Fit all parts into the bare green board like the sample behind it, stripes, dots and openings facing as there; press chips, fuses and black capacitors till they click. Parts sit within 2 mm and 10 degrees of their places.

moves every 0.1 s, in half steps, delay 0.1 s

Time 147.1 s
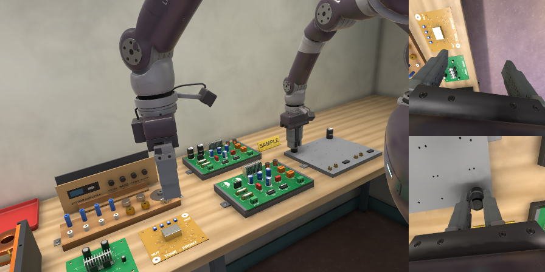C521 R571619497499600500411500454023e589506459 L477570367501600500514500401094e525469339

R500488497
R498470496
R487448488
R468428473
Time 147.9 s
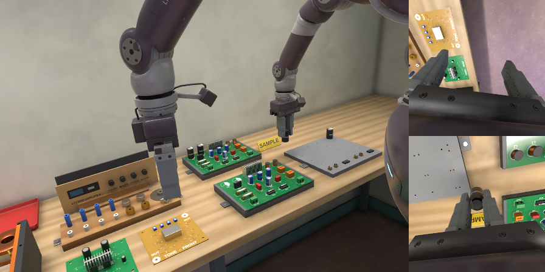C521 R556602486500600501411500454023e582493448 L477570366501600500514500401094e525469339

R409494428
R407498426
R407500426
R407500426
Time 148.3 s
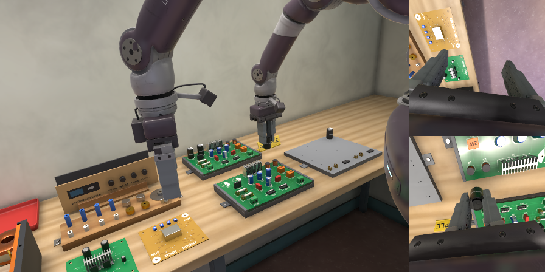C521 R536602472500600501411500454023e571493440 L477570367501600500514500401094e525469339

R407500426
R406498428
R409504428
R410514429
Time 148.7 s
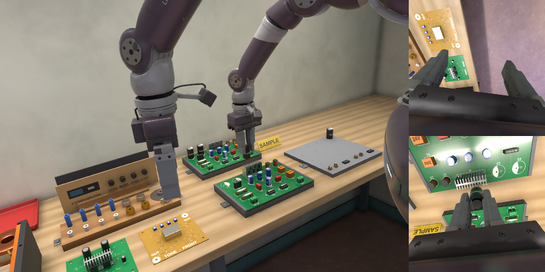C521 R517602457500600501411500454023e560497431 L477570366501600500514500401094e525469339

R418528436
R432544446
R456550462
R479544481
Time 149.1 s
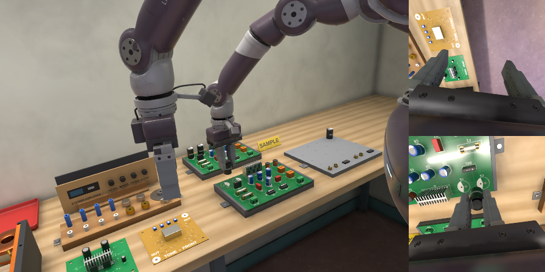C521 R504609447500600500411500454023e553504426 L477570366501600500514500401094e525469339

R494530495
R501514499
R503502500500500500500
hold
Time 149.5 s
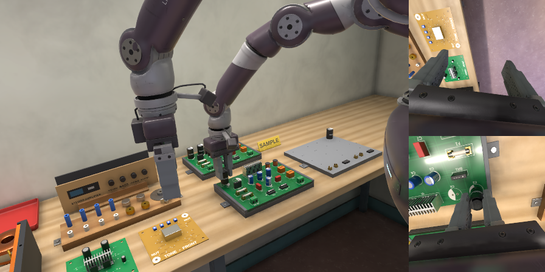C521 R502614446499600500412500453023e550510426 L477570366501600500514500401094e525469339

hold
R501500499
R503502500
R503504500
hold
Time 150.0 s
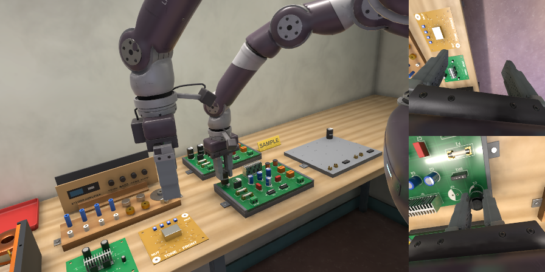C521 R502615446500600500412500453023e550511426 L477570366501600500514500401094e525469339

R501504499
R501506499
hold
hold
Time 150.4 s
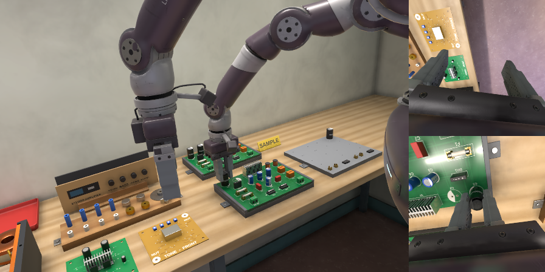C521 R502616446499600500412500453023e550512426 L477570366501600500514500401094e525469339

hold
hold
R503500500
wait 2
R503508500e503516500 Le499502501
R503514500
R503520500
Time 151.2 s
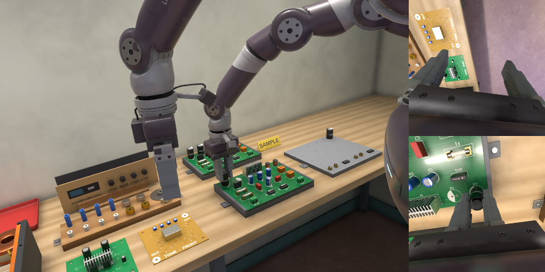C521 R502616446499600500411499453023e550513426 L477570366501600500514500401094e525469339

R503524500
R503526500
hold
hold
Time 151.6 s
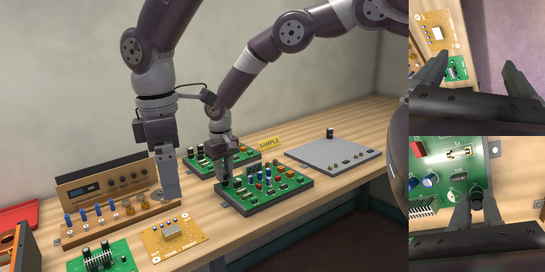C521 R502617446499600501411500453023e550514426 L478570366501600500514500401094e525469340

hold
R503508500
R503498500500500500510
R503496500500500500508
hold
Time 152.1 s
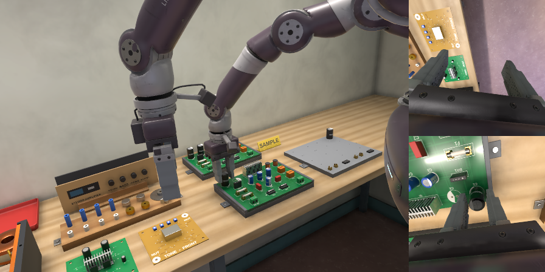C521 R502617446499600501412500453033e550513426 L477570367501600500514500401094e525469340

hold
R503492497
R501478499
R501460501
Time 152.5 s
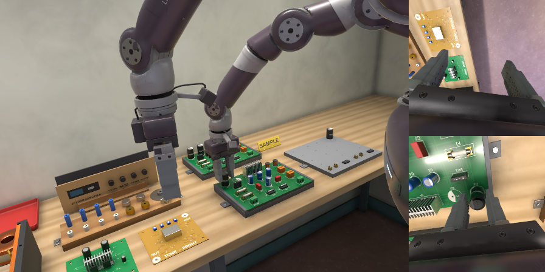C521 R502615446499600501411500453031e551511426 L477570366501600500514500401094e525469339

R510450507
R525450514
R552468532
R577486549499500499505
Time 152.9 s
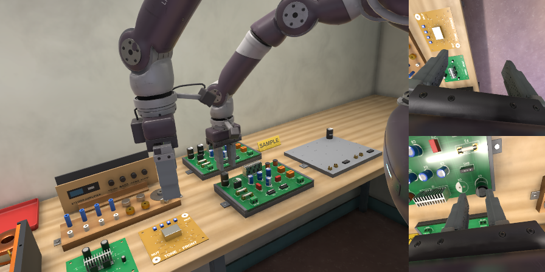C521 R507606449499600501411499453031e555502427 L477570366501600500514500401094e525469339

R592496559
R598498565
R599500566
R601500565
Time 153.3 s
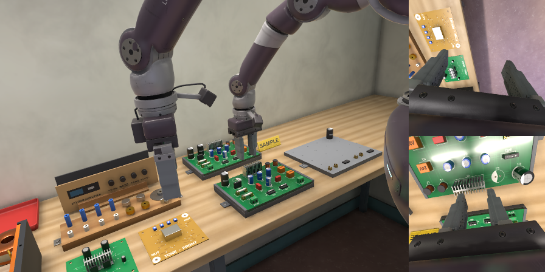C521 R527606462499600500411499454036e565497435 L477570366501600500514500401094e525469339

R602498566
R601498565
R599500566
R599500566
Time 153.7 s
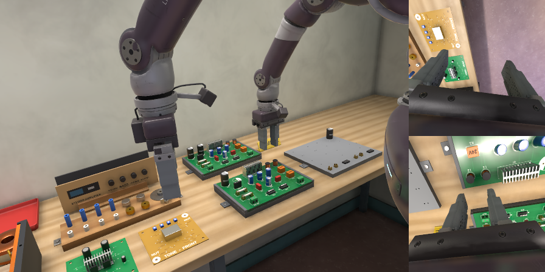C521 R547606476499600500411499454036e577494443 L477570366501600500514500401094e525469339

R602500566
R602498566
R601498568
R598498568
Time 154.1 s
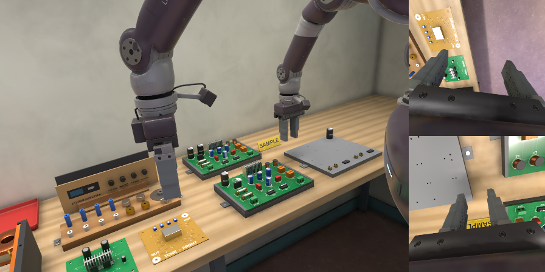C521 R568606490499600500411499453036e589494451 L477570367501600500514500401094e525469339

R599500566
R601498565
R599498566
R601498568
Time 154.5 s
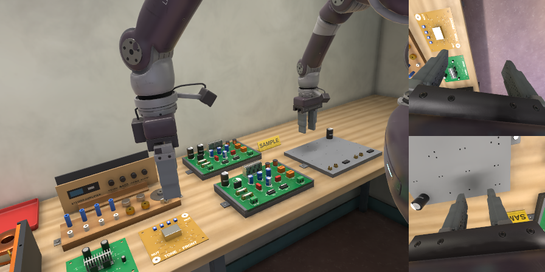C521 R588606503499600500411499453036e601497459 L477570367501600500514500401094e525469339

R601500568
R596500564
R583504554
R567514542
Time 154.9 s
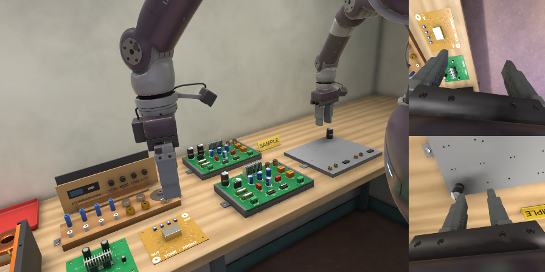C521 R608606517499600500411499454036e612502465 L477570367501600500514500401094e525469339

R541536524
R516556509
R503556500
R500542500
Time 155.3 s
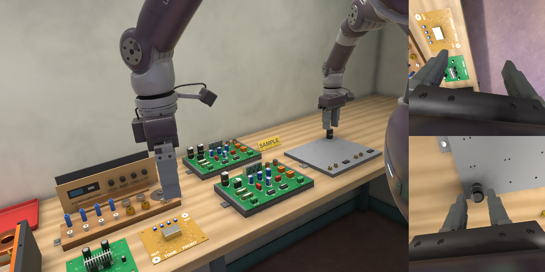C521 R613616520500600500411499453036e615512469 L477570367501600500514500401094e525469339

R501520499
R501506499
hold
hold
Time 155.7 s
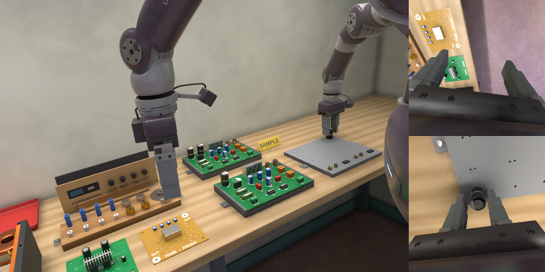C521 R613619520500600500411500453036e615514469 L477570367501600500514500401094e525469339

hold
hold
R498496496
hold
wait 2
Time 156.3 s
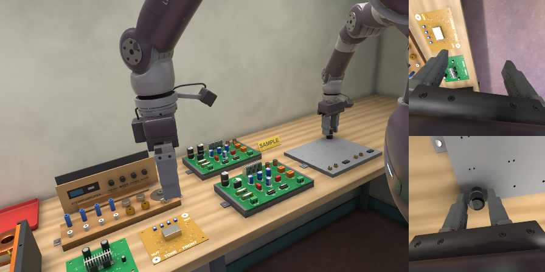C521 R613619520500600500411500454036e614514469 L477570367501600500514500401094e525469339

R501496499500500500464
hold
hold
R500498497
R500488497
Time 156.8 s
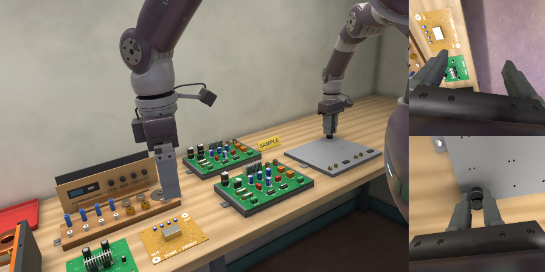C521 R613619520500600500411500454023e614514469 L477570367501600500514500401094e525469339

R500468497
R493440493
R484414485
R468412473
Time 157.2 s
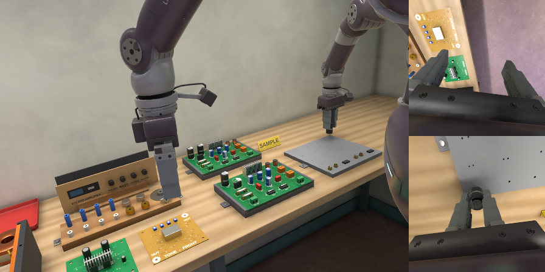C521 R611608519500600501411500454023e613505466 L477570367501600500514500401094e525469339

R450428463
R431456451
R417478440
R406492431
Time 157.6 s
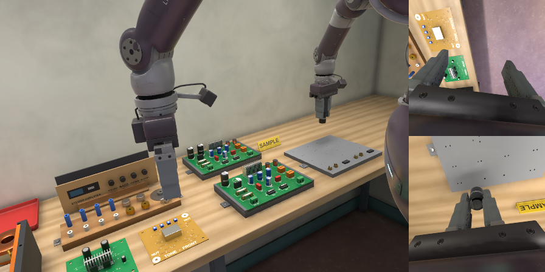C521 R597598510500600501411501454023e606493459 L477570367501600500514500401094e525469340

R405498429
R403498428e447488460 Le499500499
R403498428
R402498429
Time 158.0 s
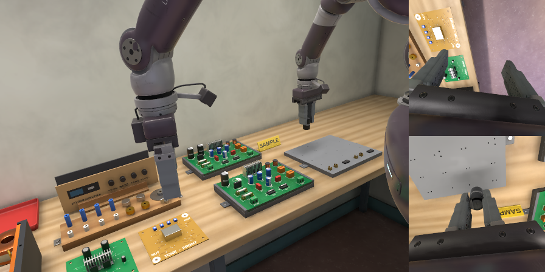C521 R577598496500600501411501454023e595490451 L477570367501600500514500401094e525469340

R402498429
R402498429
R402498429
R403498431
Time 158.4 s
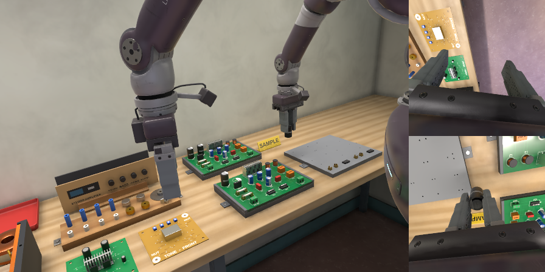C521 R557598482500600501411501454023e583489444 L477570367501600500514500401094e525469340

R402498429
R402500429
R402500429
R403500431
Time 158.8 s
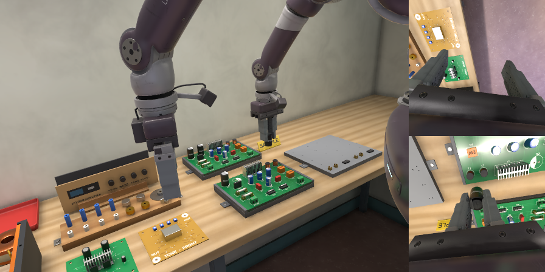C521 R539598470500600500411501454023e575489438 L477570366501600500514500401094e525469339

R401498431
R406508434
R417522440
R437544453
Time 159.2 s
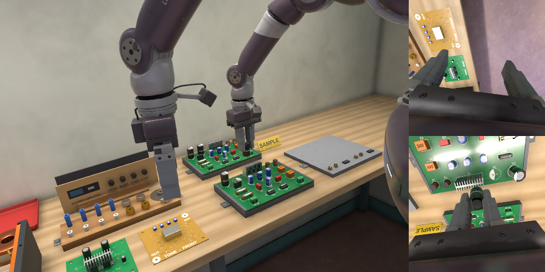C521 R519599456501600500411501454023e564493431 L477570366501600500514500401094e525469339

R459564471
R481568485
R494554495
R501534499
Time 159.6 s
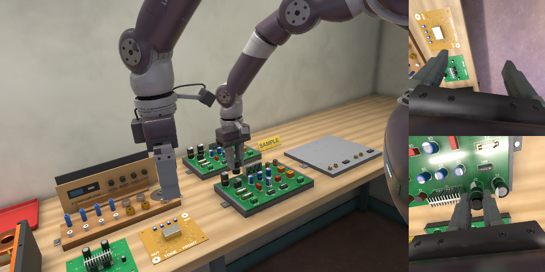C521 R512611451500600500411500454023e556504429 L477570366501600500514500401094e525469339

hold
hold
R501498499
hold
hold
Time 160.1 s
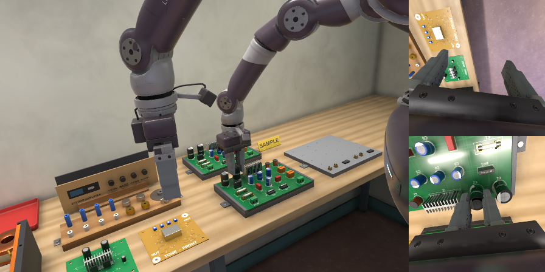C521 R512614451500600500411500454023e555507429 L477570366501600500514500401094e525469339

hold
hold
R503498500
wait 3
R500500500
R501502499
R501502499
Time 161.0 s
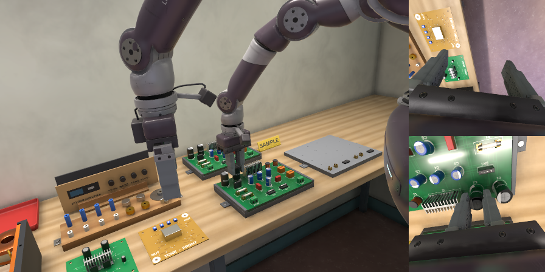C521 R512615451500600500411500454023e555507429 L477570366501600500514500401094e525469339

R501502499
R501504499
R503506500
hold
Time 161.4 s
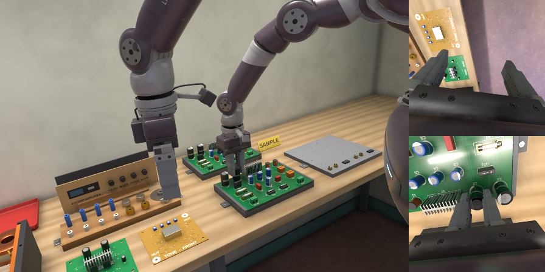C521 R512616451500600500411500453023e555508430 L477570366501600500514500401094e525469339

hold
R501506499
R501512499
R503518500
R503522500
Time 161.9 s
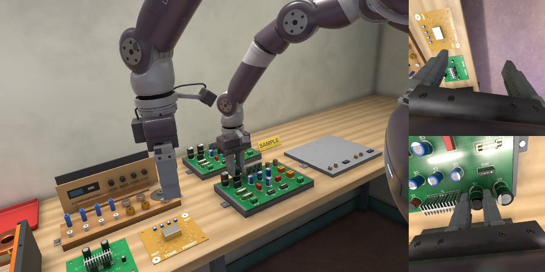C521 R512616451500600500411500454023e554509430 L478570366501600500514500401094e525469340

hold
hold
R501510501
R501500501500500500510
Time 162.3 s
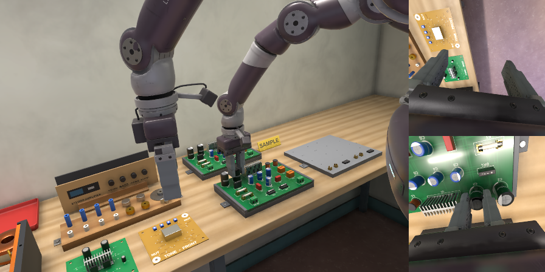C521 R512616451500600500411500454023e554509430 L478570366501600500514500401094e525469340

R501498501500500500508
R501494499
R503480497
R503462497
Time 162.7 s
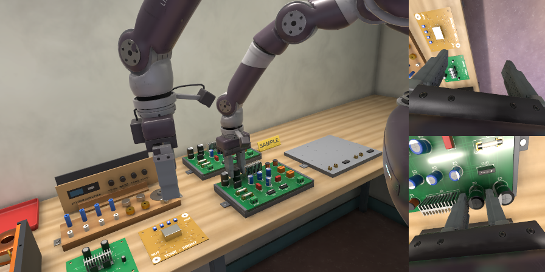C521 R511616451500600500411500454031e555508429 L477570367501600500514500401094e525469339

R503442497
R503426497500500500529
R507410490
R510402480
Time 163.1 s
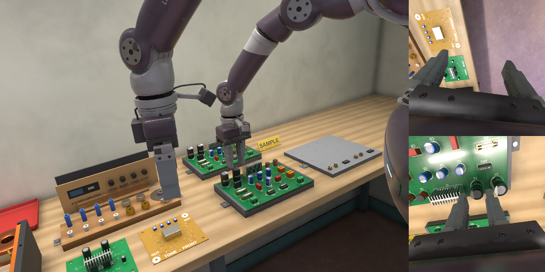C521 R512603451499600500411499454055e559497427 L477570366501600500514500401094e525469339

R520406467
R525416458
R525436455
R522456461
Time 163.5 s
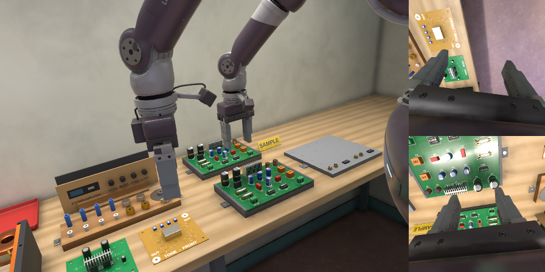C521 R516585444499600501411499454060e566483420 L477570366501600500514500401094e525469339

R517474472
R511486483
R505494491
hold
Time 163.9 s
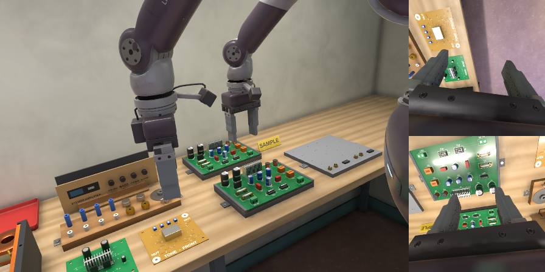C521 R518580439499600500411500453060e568479418 L477570366501600500514500401094e525469339

hold
hold
hold
hold
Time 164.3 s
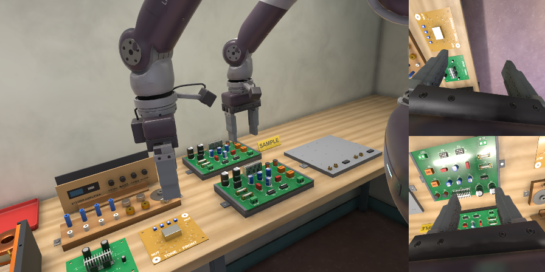C521 R518580439500600500411500454060e568479418 L477570366501600500514500401094e525469339

hold
hold
hold
hold
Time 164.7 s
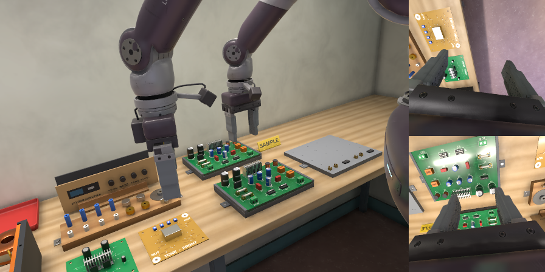C521 R518580439500600500411500454060e568479418 L477570366501600500514500401094e525469339

done
